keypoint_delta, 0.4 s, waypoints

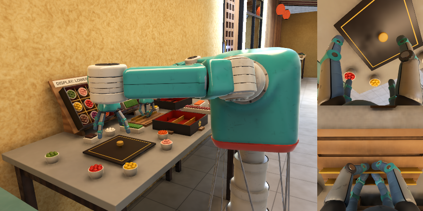R -84 381 1314, 0 100 0, -98 0 -20, 11, tips 0 -12 123, 13 0 123, 0 13 123, -13 0 123. L -194 294 844, 0 100 0, 37 0 93, 126, tips 0 73 123, 73 0 123, 0 -73 123, -73 0 123. Base. Camera 1188, -1 24 97, 100 4 0

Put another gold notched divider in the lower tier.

R500498501489501497511501501t500516490i477500485m500476485r524500485 L500500500
